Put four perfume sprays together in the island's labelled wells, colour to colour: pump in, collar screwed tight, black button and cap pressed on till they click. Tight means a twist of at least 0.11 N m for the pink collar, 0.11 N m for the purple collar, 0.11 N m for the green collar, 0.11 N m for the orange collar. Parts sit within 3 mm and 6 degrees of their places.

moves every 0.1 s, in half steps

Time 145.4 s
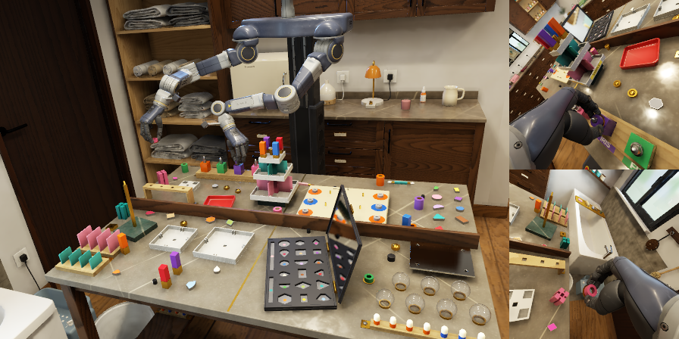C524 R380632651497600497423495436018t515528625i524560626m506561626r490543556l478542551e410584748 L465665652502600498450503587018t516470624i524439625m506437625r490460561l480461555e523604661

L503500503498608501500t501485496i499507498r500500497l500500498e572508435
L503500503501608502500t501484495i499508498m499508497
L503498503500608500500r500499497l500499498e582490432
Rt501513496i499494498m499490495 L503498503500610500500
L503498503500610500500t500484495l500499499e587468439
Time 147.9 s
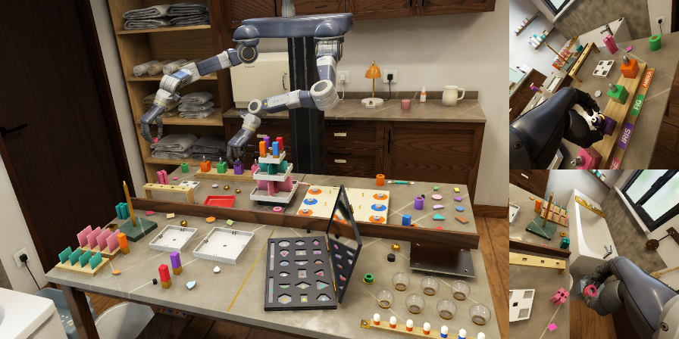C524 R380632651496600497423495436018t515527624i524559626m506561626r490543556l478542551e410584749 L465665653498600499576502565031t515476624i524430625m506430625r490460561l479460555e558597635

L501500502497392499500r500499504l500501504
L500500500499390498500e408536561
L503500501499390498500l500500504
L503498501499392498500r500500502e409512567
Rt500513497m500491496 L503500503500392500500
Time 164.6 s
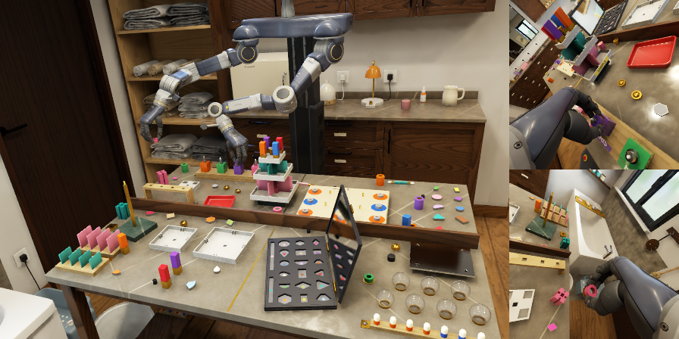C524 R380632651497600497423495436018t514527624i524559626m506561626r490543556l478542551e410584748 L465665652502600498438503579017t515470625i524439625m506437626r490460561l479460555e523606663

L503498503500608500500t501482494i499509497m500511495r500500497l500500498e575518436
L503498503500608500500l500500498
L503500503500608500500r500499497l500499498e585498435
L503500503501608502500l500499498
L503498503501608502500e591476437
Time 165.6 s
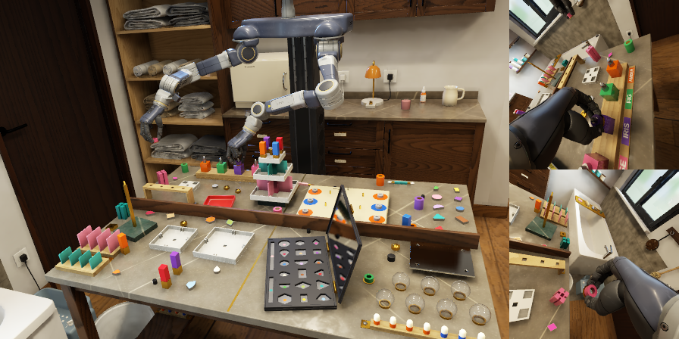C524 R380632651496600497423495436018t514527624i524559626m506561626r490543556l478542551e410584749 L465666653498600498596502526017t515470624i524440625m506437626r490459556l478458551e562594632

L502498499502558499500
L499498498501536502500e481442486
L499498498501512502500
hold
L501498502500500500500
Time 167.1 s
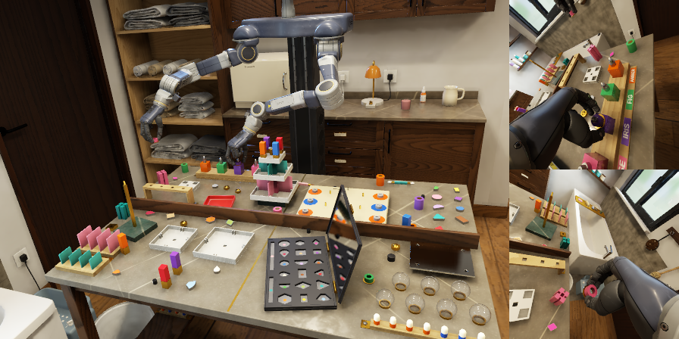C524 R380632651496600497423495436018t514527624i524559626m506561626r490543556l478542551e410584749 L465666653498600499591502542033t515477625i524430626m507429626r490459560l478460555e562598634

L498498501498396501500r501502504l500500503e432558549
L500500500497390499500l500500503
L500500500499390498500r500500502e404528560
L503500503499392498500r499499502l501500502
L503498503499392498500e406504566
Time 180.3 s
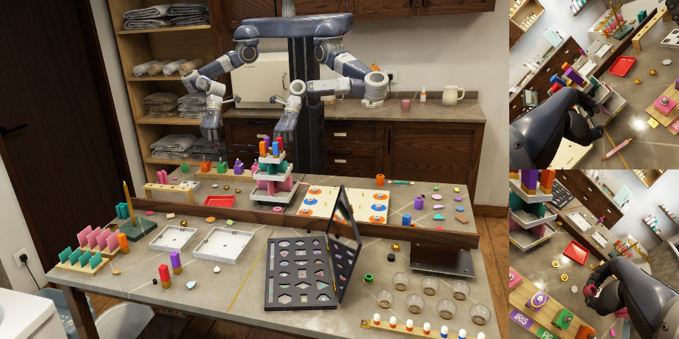C524 R445642648499600496477496403016t514528624i524559626m506560626r490543556l478542551e414594745 L513644625498600497554503584025t515472624i523433625m506432625r490460565l479461559e608594641

R608516498501470497500 L596476446t500502501i500499501m500500501r500500501l500500501e591460544
R608516498500470500500 L595476447500496500500l500500501e584456549
R608518498500468500500 L592480450i500499501m500499501l501500500
R605516497499468498500e521508448 L582492457500496500500t500501500
R596518496499472498500t503518495e522506449 L565510464l500500499
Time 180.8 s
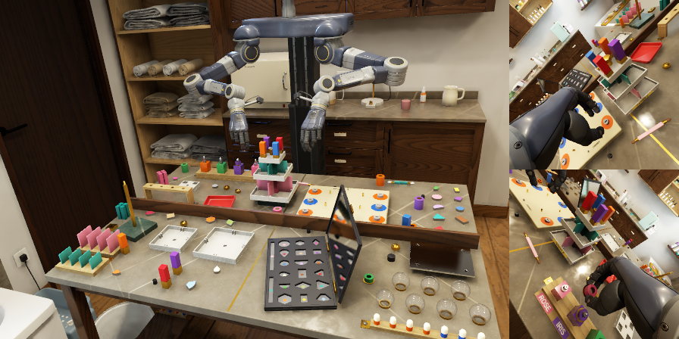C524 R474647646501600497507497400016t514528624i524559626m506560626r490543556l478542551e418597733 L538639611499600497551503586027t515474625i523432626m506432626r490460566l479461560e629584655

R569526499500480500500 L542538476
R539526501500488500500 L521558489
R516514502 L506562499
R503504503 L501552502
L499528503
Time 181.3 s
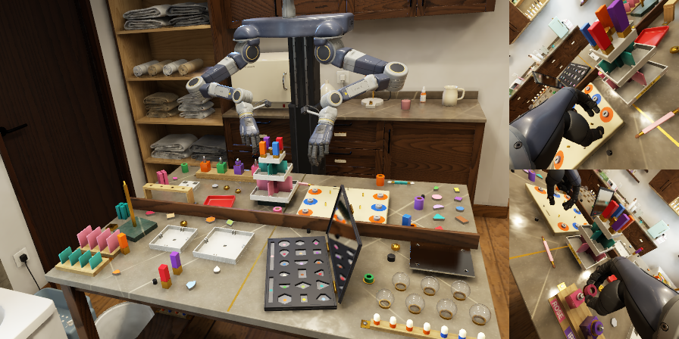C524 R485652645501600497517497402016t515528624i524559626m506560626r490543556l478542551e422600727 L545653607499600497551503586026t515474624i523433626m506432626r490460566l479461559e631591661

hold
hold
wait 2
L497498503
R496498502 L495498504
hold
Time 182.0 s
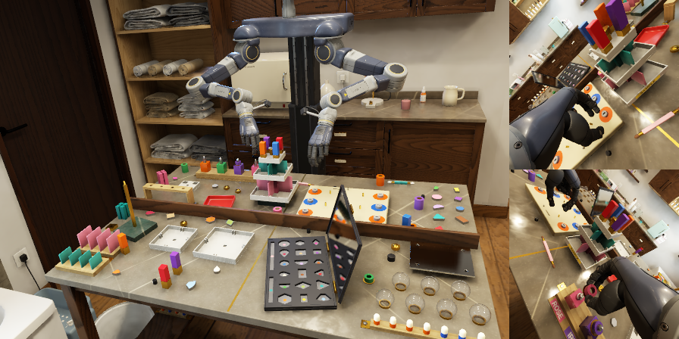C524 R485652645501600497517497402016t515528624i524559626m506560626r490543556l478542551e422600727 L544654607499600497551503586026t515474624i523433626m506432626r490460566l479461559e631592661

hold
hold
Re503508503
Re514534513
Re527558523
Re537566526
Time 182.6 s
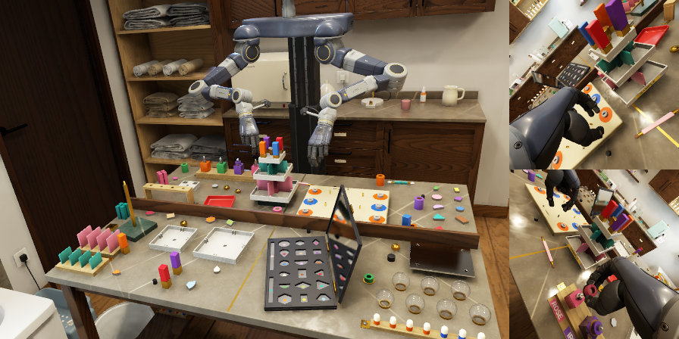C524 R485652645501600497517497402016t515528624i524559626m506560626r490543556l478542551e425606730 L544654607499600497551503586026t515474624i523433626m506432626r490460566l479461559e631592661

Re541564524
Re546562522
Re550558520
Re553554517
Re554548514
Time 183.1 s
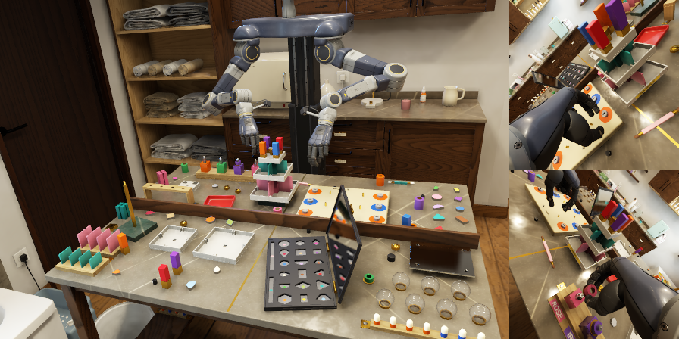C524 R485652645501600497517497402016t515528624i524559626m506560626r490543556l478542551e437623736 L544654607499600497551503586026t515474624i523433626m506432626r490460566l479461559e631592661

hold
Re514508503
hold
hold
hold
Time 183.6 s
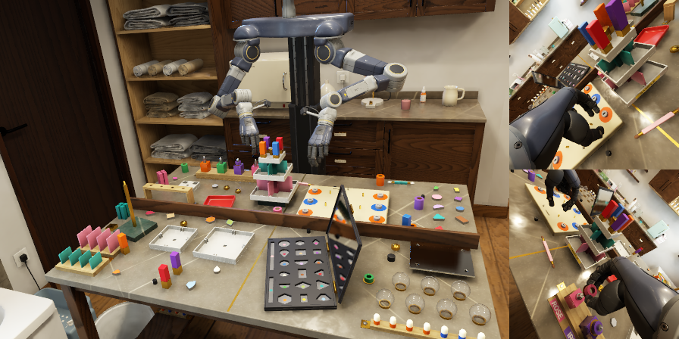C524 R485652645501600497517497402016t515528624i524559626m506560626r490543556l478542551e442627737 L544654607499600497551503586026t515474624i523433626m506432626r490460566l479461559e631592661

R499512503496500502500
R498526505494500502500
R499532507496500502500
R498530505496500502500
R499530503
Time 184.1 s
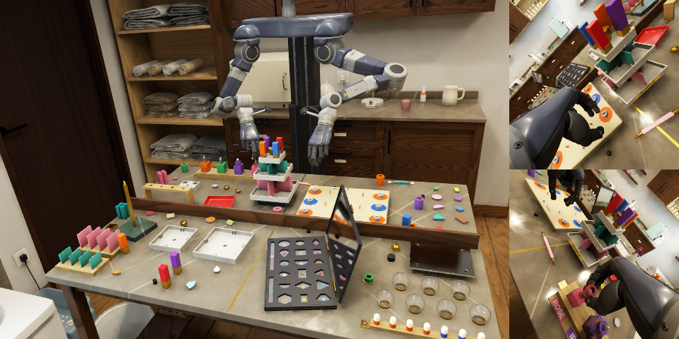C524 R485658646500600494517494402016t515528624i524559626m506560626r490543556l478542551e445630742 L544654607499600497551503586026t515474624i523433626m506432626r490460566l479461559e631592661

R499528503i497489496
R501516502
hold
R499500503
hold
hold
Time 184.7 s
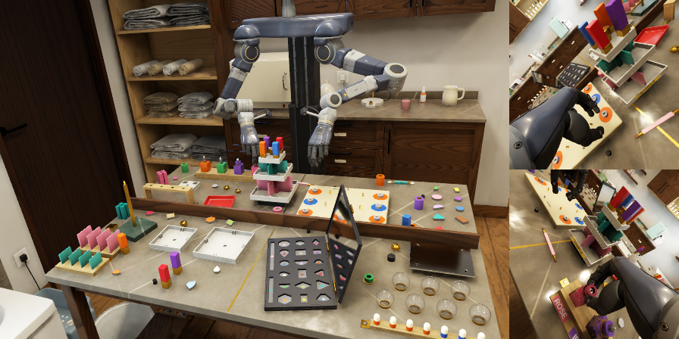C524 R484662646500600494517494402017t515528624i523559626m506560625r490543556l478542551e447631744 L544654607499600497551503586026t515474624i523433626m506432626r490460566l479461559e631592661

R499500503
R499502503
R499506503
R500508504
R500508504
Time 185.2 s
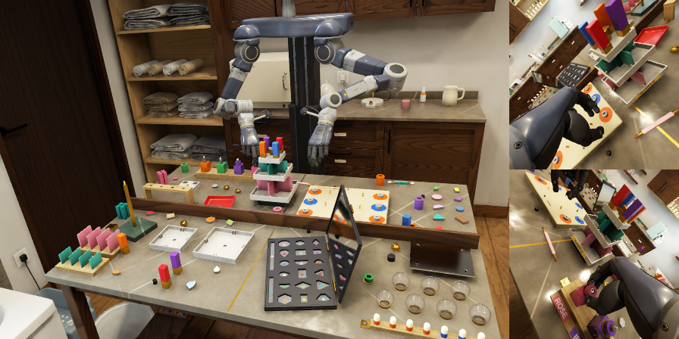C524 R484664646500600494517494402017t515528624i523559626m506560625r490543556l478542551e447631744 L544654607499600497551503586026t515474624i523433626m506432626r490460566l479461559e631592661

R499508503500506500500
R498504501500540500500e533516497
R501502502500576500500
R500502504501592502500i498490496m500492497e555518466
R499502503501596502500
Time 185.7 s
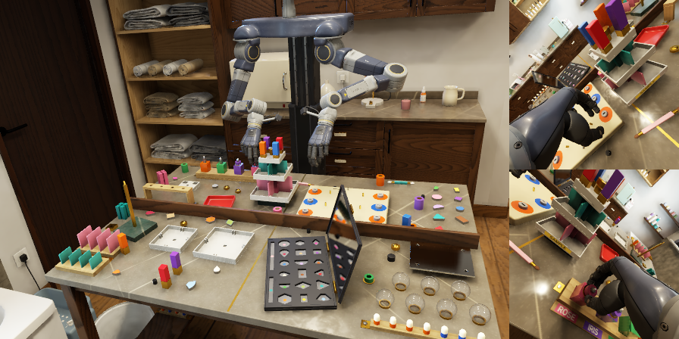C524 R484665646496600495463494407017t515528624i523559626m506560625r490543556l478542551e457635741 L544654607499600497551503586026t515474624i523433626m506432626r490460566l479461559e631592661

R499502503500598500500 L499498503
R499502503500598500500e528478408
R497502503500596500500
R499500503500590500500
R502500504500558500500
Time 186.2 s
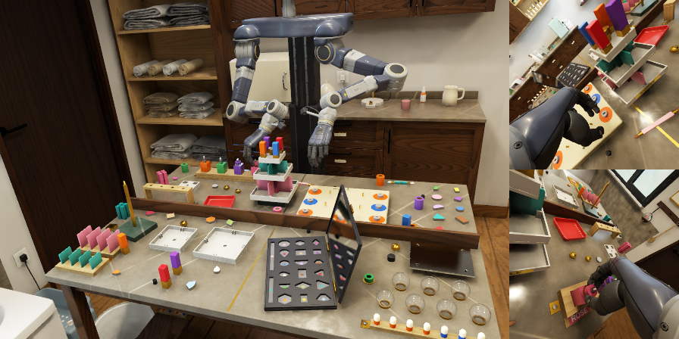C524 R484665646494600499406494467017t515528624i523559625m506560625r490543556l478542551e466630720 L544654607499600497551503586026t515474624i523433626m506432626r490460566l479461559e631592660

hold
hold
hold
Re486490488
Re468476477
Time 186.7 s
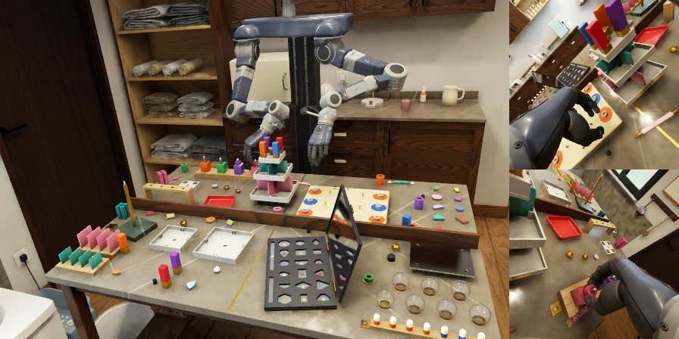C524 R484665646494600499405494470017t515528624i523559625m506560625r490543556l478542551e467628716 L544654607499600497551503586026t515474624i523433626m506432626r490460566l479461559e631592661

Re460466467
Re459462465
Re460456463
Re464452461
Re468448461
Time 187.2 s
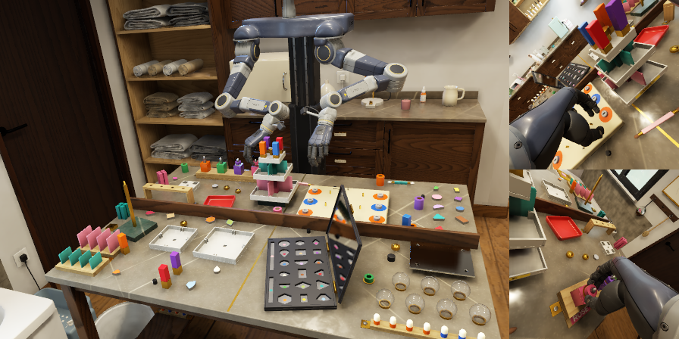C524 R484665646494600499405494470017t515528624i523559625m506560625r490543556l478542551e456618707 L544654607499600497551503586026t515474624i523433626m506432626r490460566l479461559e631592661

Re473444462
Re476438460
Re483436460
Re490434461
Rt501519494i499491497m500493498e496430460
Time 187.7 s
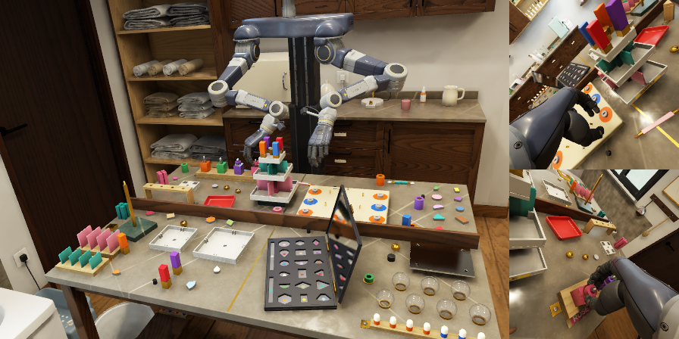C524 R484665646494600499405494470017t515528624i523559625m506560625r490543556l478542551e450601697 L544654607499600497551503586026t515474624i523433626m506432626r490460566l479461559e631592661

Re502432464
Re505454476
hold
hold
hold
R502500504t501512497i499494498m500495498
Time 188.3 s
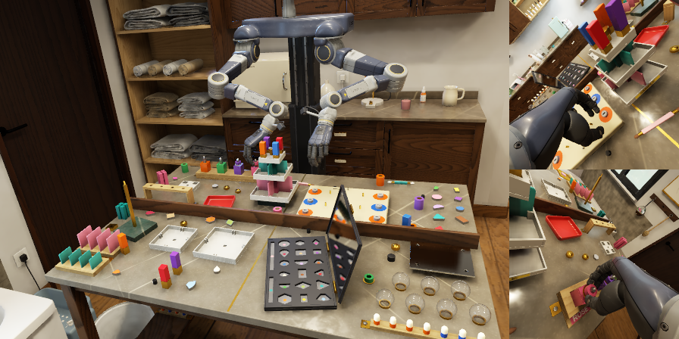C524 R484665646494600499405494470016t514528624i524559626m507560626r490543556l478542551e450590692 L544654607499600497551503586026t515474624i523433626m506432626r490460566l479461559e631592661

R503500503502498499500t500503500i500498500m500499500
R503500503502500499500t500499500i500501500m500501500
R502500504500494500500t500498500i500502500m500502500
R500500504500460500500t500497500i499504500m500504500
R499500503500424500500t500495500i500507500m500507500r500500501l500500501e446468521
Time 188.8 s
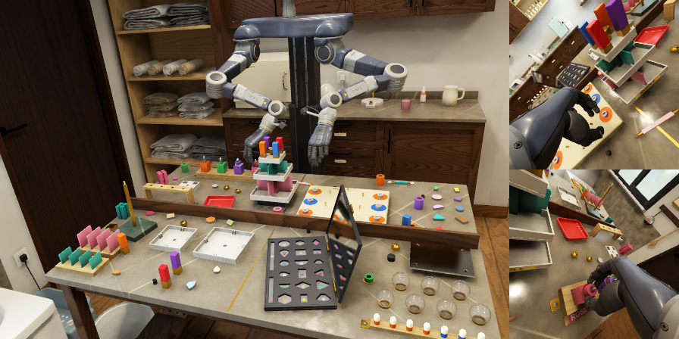C524 R484665646494600500409494458021t514526624i524562626m507562625r490543556l478542551e448590693 L544654607499600497551503586026t515474624i523433626m506432626r490460566l479461559e631592661

R499498503499408498500t500494500i499510499m500511500r500499504l500498504
R500498504499406498500t501498500i500507500m500506500r500497505l501497504e432448533
R500498504497406499500t501501500i500503500r500498506l500499503e435440536
R499498503497404499500t501507500i500495500m500495500r500499507l501499506
R499498503500404500500i500494500m500494500e451438538
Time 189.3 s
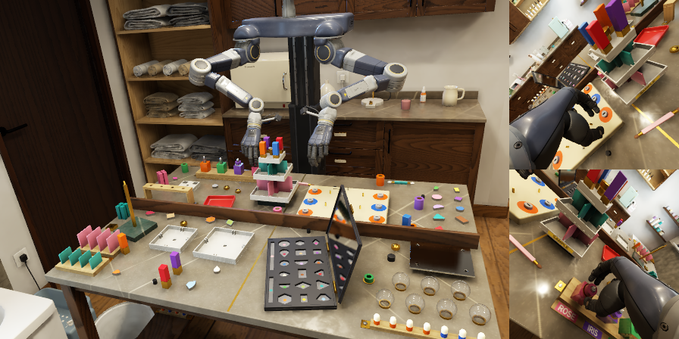C524 R484665646497600495484494401028t515525624i524568626m507569626r490540564l478540557e430576702 L544654607499600497551503586026t515474624i523433626m506432626r490460566l479461559e631592661

R499498503500412500500t500506500i500494500m500494500
R499496503499446498500t500505500i500494500m500494500
R498496501499480498500i500494500m500494500
Rt500499500i500498500m500497500
R500498500499510498500t500506498i499497499m499497498r500500499l500500499e505506496
